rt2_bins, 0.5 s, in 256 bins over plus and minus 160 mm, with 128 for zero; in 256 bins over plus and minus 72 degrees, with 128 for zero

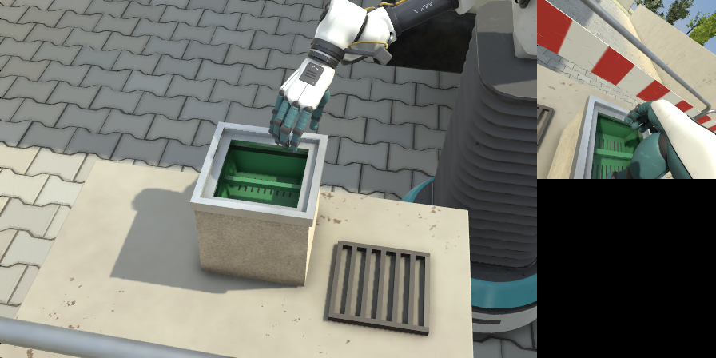R 534 -536 296, 15 -11 -98, 92 -36 18, 75, tips 15 2 124, 21 92 125, 4 92 125, -13 93 122, -28 94 108. Base. Camera 1473 -439 1145, -69 -12 -72, -18 98 0

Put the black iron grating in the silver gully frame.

0 135 190 110 131 109 103 57 128 128 128 128 128 128 128 128 128 128 128 128 128 128 128 128 128 128
